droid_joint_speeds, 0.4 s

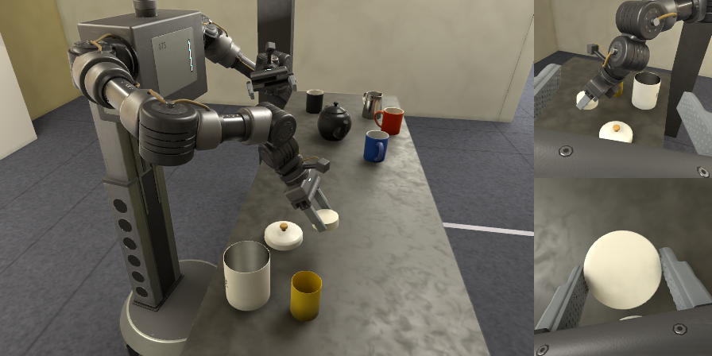R joints 83 35 -95 96 -60 -37 -38, 657 -231 103, 58 1 -81, 2 -100 1, 66. L joints 43 30 -39 140 -42 -32 -109, 442 -5 334, 44 -90 -7, -89 -42 -17, 110. Torso joints 868. Camera 777 -965 651, -30 81 -51, 94 35 0

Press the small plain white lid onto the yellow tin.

[-0.01, 0.46, 0.05, 0.19, 0.04, -0.10, 0.05, 0.55, 0.00, 0.00, 0.00, 0.00, 0.00, 0.00, 0.00, 0.00, 0.000]
